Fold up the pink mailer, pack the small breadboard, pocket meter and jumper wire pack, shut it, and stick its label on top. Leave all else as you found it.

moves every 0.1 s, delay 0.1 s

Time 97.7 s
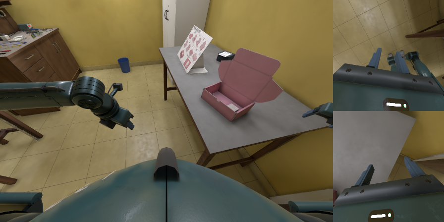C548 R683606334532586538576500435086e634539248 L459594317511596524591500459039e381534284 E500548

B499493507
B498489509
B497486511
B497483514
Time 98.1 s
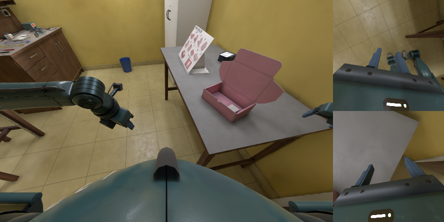C548 R683606334532587538576500435086e634539248 L459594317511596524591500459039e381533284 E500548

B497481517
B496478519
B496476520
B496473522
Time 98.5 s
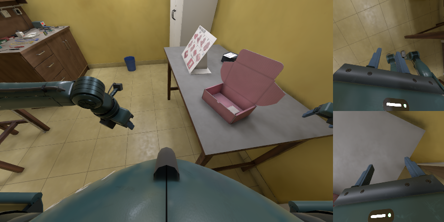C548 R683606334532587538576500435086e634539248 L459594317511596524591500459039e381533284 E500548

B496471525
B495469527
B495467528
B495465529
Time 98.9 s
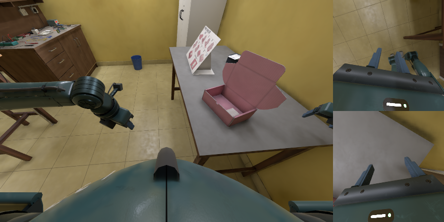C548 R683606334532587538576500435086e634539248 L459594317511596524591500459039e381533284 E500548

B495464531
B495463532
B494461533
B494460534
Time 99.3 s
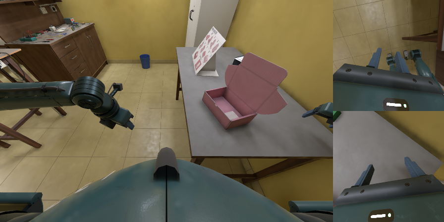C548 R683606334532587538576500435086e634539248 L459594317511596524591500459039e381533284 E500548

B494459535
B494459535
B494458535
B494458536
